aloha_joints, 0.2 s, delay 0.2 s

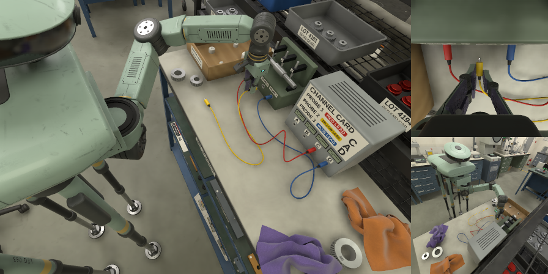R joints -56 104 74 99 77 98 141, 738 32 53, 11 -1 -99, -13 -99 0, 13. Torso joints 552. Base. Camera 223 -391 651, 33 44 -84, 85 -52 6
[-0.976, 1.816, 1.293, 1.732, 1.350, 1.710, 2.457, 0.11, 0.552, 0.000, 0.000, 0.000]

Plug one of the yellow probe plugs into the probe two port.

[-0.963, 1.814, 1.298, 1.711, 1.360, 1.702, 2.465, 0.00, 0.552, 0.000, 0.000, 0.000]
